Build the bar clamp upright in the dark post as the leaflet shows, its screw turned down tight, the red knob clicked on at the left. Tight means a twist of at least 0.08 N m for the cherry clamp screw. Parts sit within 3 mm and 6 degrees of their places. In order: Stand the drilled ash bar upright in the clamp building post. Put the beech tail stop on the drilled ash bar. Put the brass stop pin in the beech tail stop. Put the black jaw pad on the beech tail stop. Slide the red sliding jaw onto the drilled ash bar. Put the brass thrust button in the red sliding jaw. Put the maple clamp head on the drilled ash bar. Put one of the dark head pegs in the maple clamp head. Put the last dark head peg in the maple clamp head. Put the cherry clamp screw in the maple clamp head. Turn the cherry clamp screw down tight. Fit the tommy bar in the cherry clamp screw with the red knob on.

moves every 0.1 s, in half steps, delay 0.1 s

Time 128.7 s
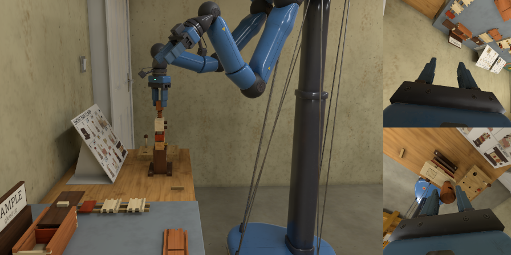C513 R465561625499600499425500567043e532514668 L477508522436564458554499416052e558532573

R500500500
R500500502500500500500
hold
hold
hold
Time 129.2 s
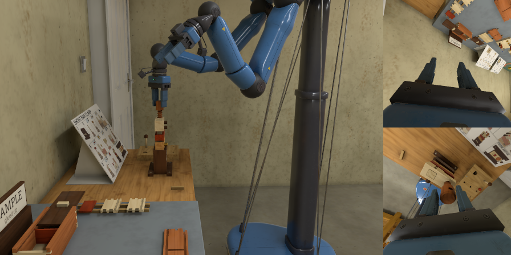C513 R465561625499600499426500567043e532514668 L477508522436564458554499416052e558532573

R500498500500452500500
R500498500500404502500
R500500500500388502500
R502500500502386502500
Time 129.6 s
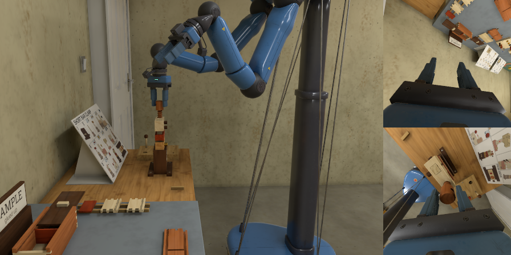C513 R465561625499600499401499516043e532515668 L477508522436564458554499416052e558532573

R500498500502386502500
R500500500500386500500
R500500500500386500500
R500498500502386502500
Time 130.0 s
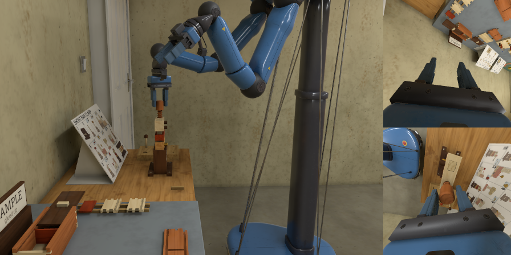C513 R465561625499600498418499443043e532514668 L477508522436564458554499416052e558532573

R500498500502386502500
R502500500500386502500
R502500502500386502500
R500500502502386502500
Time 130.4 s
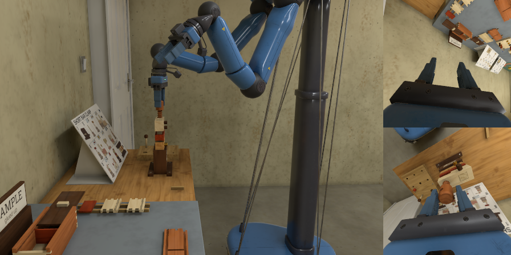C513 R465561625499600498502498400043e532515668 L477508522436564458554499416052e558532573

R500498500502386502500
R500498500502386502500
R500500500502386500500
R500500500502386500500
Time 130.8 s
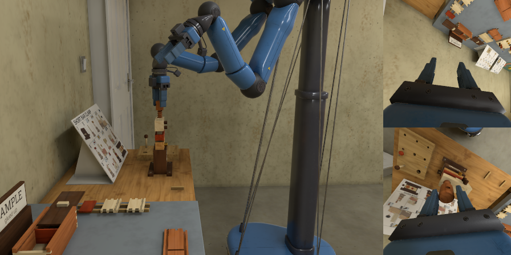C513 R465561625499600499571500430043e532515668 L477508522436564458554499416052e558532573

R500498500500386502500
R502498500500388502500
R502500500502388502500
R500500500502386502500
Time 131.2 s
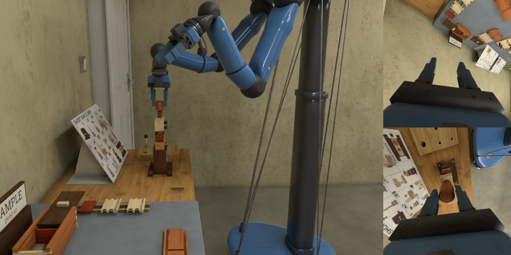C513 R465561625499600499598501519043e532514668 L477508522436564458554499416052e558532573

R500500500500384502500
R500500500500386502500
R500500502502388502500
R500498502502388502500
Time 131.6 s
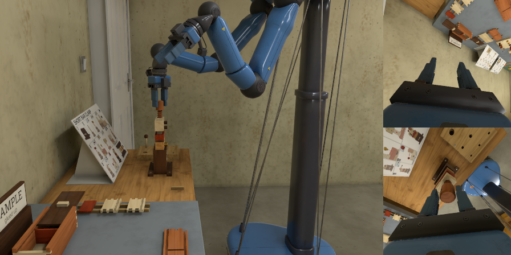C513 R465561625499600499548502588043e532515668 L477508522436564458554499416052e558532573

R502498500500396502500
R502500500500408500477
R500500500502430500500
R498498500500454502500
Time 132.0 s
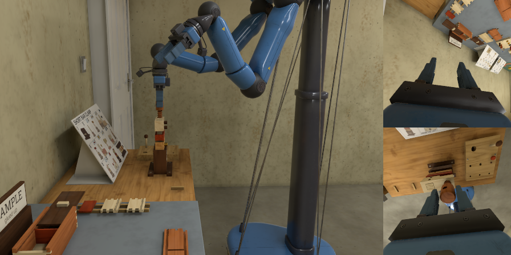C513 R465561625499600499486501599042e532515668 L477508522436564458554499416052e558532573

R500500500500476502500
R500500500500492500500
hold
hold
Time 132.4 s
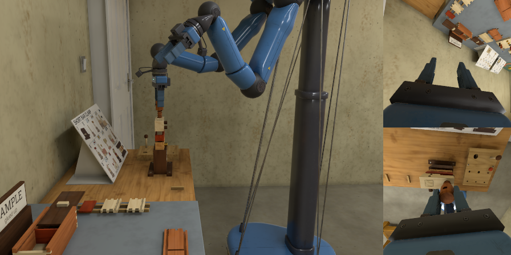C513 R465561625499600499471501596033e532514668 L477508522436564458554499416052e558532573

hold
hold
R502500500498548500500
R502500500498598500500
R500500500498612498500
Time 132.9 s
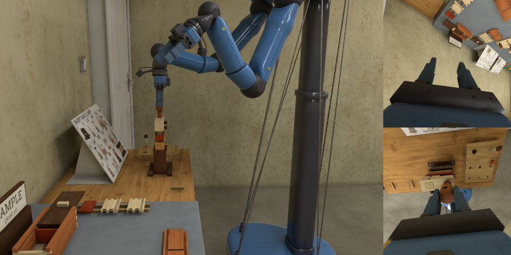C513 R465561625499600499507501600033e532515668 L477508522436564458554499416052e558532573

R500500498498612498500
R500500498498614498500
R500500498498614498500
R500500500498614498500
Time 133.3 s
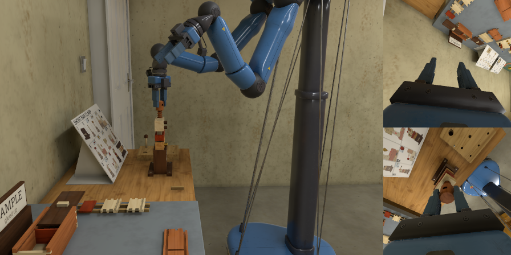C513 R465561625499600499574501567033e532515668 L477508522436564458554499416052e558532573

R500500500498614500500
R500500500498614500500
R500500498498614500500
R500500498498614498500
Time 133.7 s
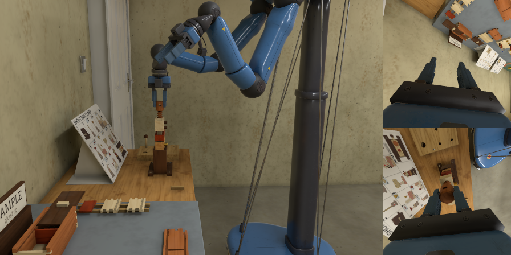C513 R465562625499600500597501476033e532514668 L477508522436564458554499416052e558532573

R500500500498614498500
R500500500498614500500
R500500500498614500500
R500500500498614500500
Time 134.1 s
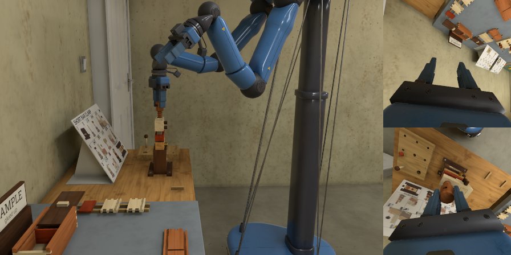C513 R465562625499600499554500416033e532514668 L477508522436564458554499416052e558532573

R500500500498614500500
R500500498498614498500
R500500498498614498500
R500502500498614500500
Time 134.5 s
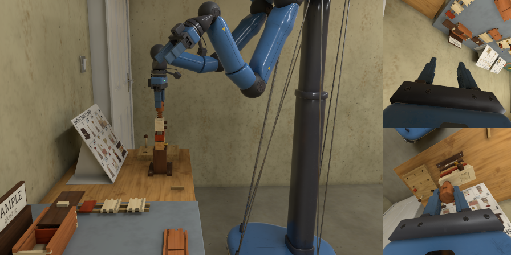C513 R465562625500600499460499408033e532514668 L477508522436564458554499416052e558532573

R500502500498616500500
R500502500498614500500
R500500498498614500500
R500500498498614500500
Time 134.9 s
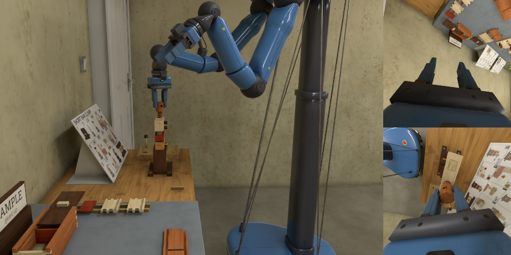C513 R465562625499600499404499472033e532514668 L477508522436564458554499416052e558532573

R500502498498612500500
R500502500498606500500
R500502500498592500510
R500500500498570500500
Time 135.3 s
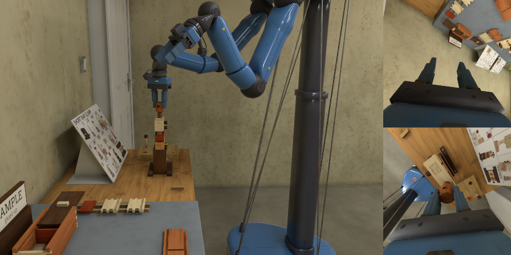C513 R465563625499600499413500549033e532515668 L477508522436564458554499416052e558532573

R500500498498546500500
R500500498500524500500
R500500500500508500500
hold
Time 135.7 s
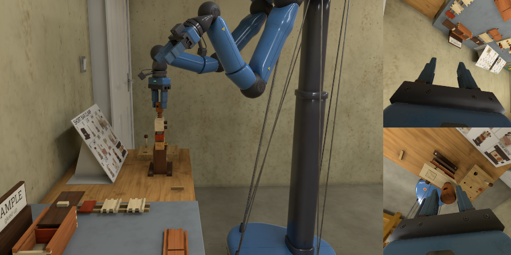C513 R465563625499600499426500567043e532515668 L477508522436564458554499416052e558532573

hold
hold
hold
R500500500500450500500
R500500500500402502500
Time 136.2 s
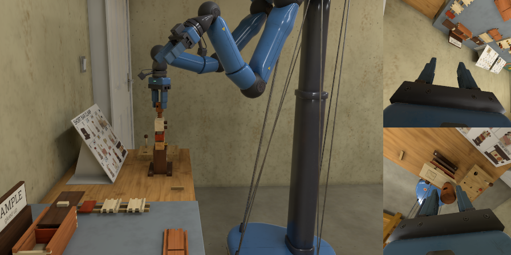C513 R465563625499600499416500555043e532515668 L477508522436564458554499416052e558532573

R500498500502388502500
R502498502502388502500
R502498500500386502500
R500500500500386502500
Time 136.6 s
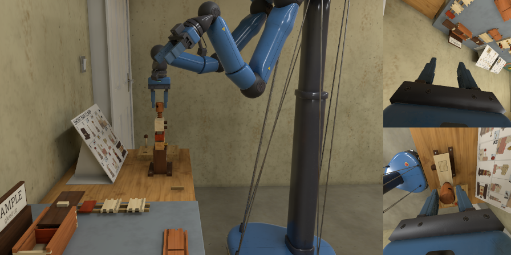C513 R465563625499600498404498472043e532515668 L477508522436564458554499416052e558532573

R500500500502386502500
R500500502502386502500
R500500500502386500500
R500498500502386500500
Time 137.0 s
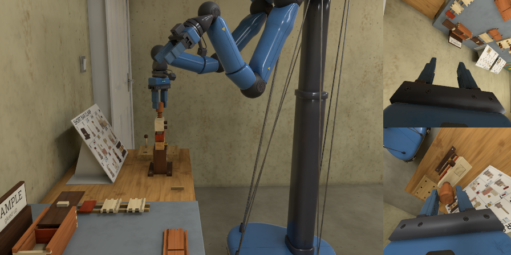C513 R465563625499600499460498408043e532515668 L477508522436564458554499416052e558532573

R500498500500386502500
R502500500500386502500
R502500502502386502500
R500498500502386502500
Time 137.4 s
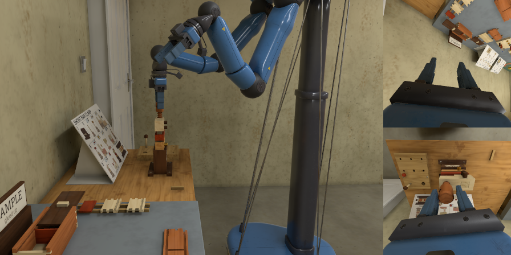C513 R465563625499600499545499411043e532515668 L477508522436564458554499416052e558532573

R500500500502386502500
R500500500502386502500
R502500500502386502500
R500498500500386500500
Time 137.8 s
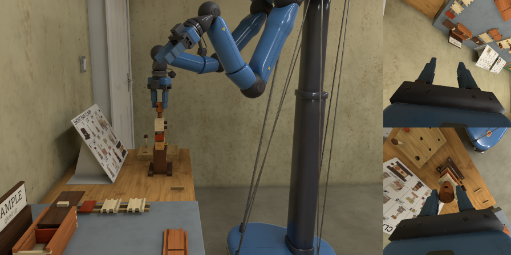C513 R465563625499600499594501466043e532515668 L477508522436564458554499416052e558532573

R500498500500386500500
R500498502502386502500
R502500502502386502500
R502500500500386502500
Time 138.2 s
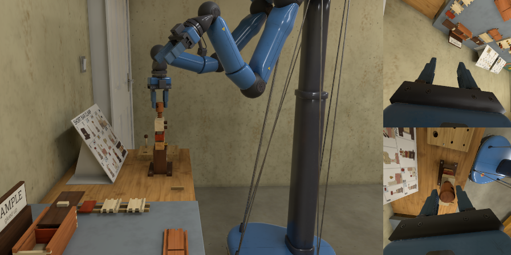C513 R465563625499600499586501551043e532515668 L477508522436564458554499416052e558532573

R500500500500386502500
R500500500502388502500
R500498500502396502500
R500498500500408502477
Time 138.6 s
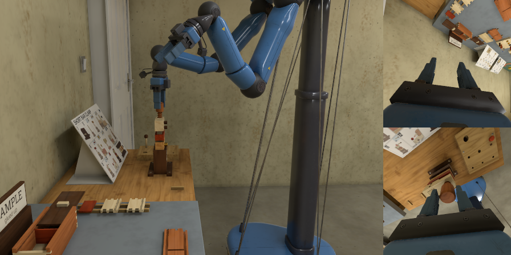C513 R465563625499600499509501600043e532515668 L477508522436564458554499416052e558532573

R500500500500430500500
R500500500500454500500
R500498500500476500500
hold
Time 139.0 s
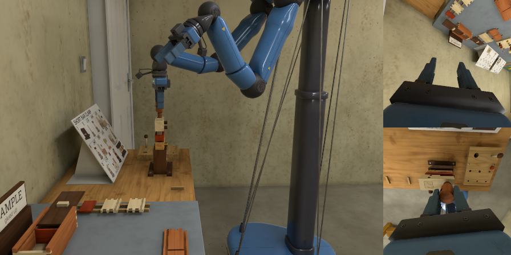C513 R465563625499600499471501596033e532515668 L477508522436564458554499416052e558532573

hold
hold
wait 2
R502500500498548500500
R502500500498596500500
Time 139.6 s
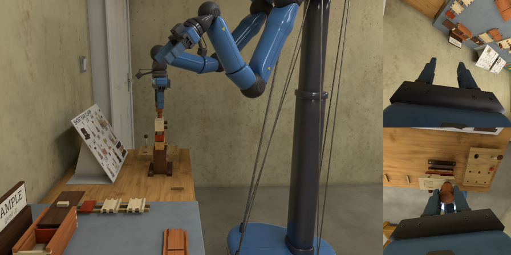C513 R465563625499600499476501597033e532515668 L477508522436564458554499416052e558532573

R500500500498612498500
R500500500498614498500
R500500500498614498500
R500500500498614498500
